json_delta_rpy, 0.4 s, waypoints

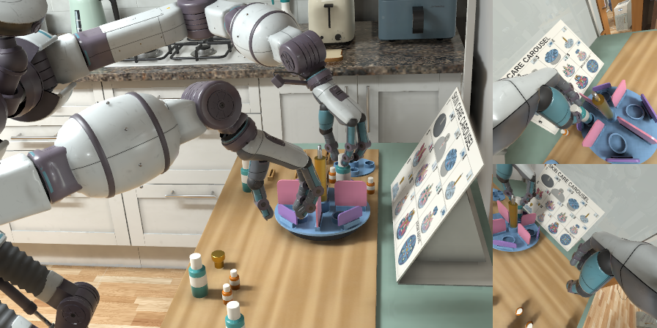R 803 -293 213, -1 0 -100, 95 30 -1, 38, tips 21 29 153, 34 87 155, 9 87 155. L 895 53 157, 0 -1 -100, -86 51 0, 13, tips 21 -39 153, 34 -72 155, 9 -74 154. Base. Camera 963 -1377 821, -18 89 -42, 98 16 -8

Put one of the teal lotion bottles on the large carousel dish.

{"right": {"position": {"x": -0.3, "y": 0.1, "z": 0.0}, "thumb": {"thumb_x": 0.1, "thumb_y": -0.2, "thumb_z": 0.0}, "index": {"index_x": 0.0, "index_y": -0.3, "index_z": 0.1}}, "left": {"position": {"x": -0.2, "y": -0.1, "z": -6.4}, "rotation": {"roll": -0.1, "pitch": -0.1, "yaw": 0.0}, "grip": 0.00, "thumb": {"thumb_x": 1.6, "thumb_y": -9.7, "thumb_z": -2.6}, "index": {"index_x": -1.3, "index_y": 5.1, "index_z": -2.0}, "middle": {"middle_x": -0.2, "middle_y": 4.2, "middle_z": -1.6}}, "base": {"forward": 0.0, "left": 0.1, "turn_left": 0.0}}
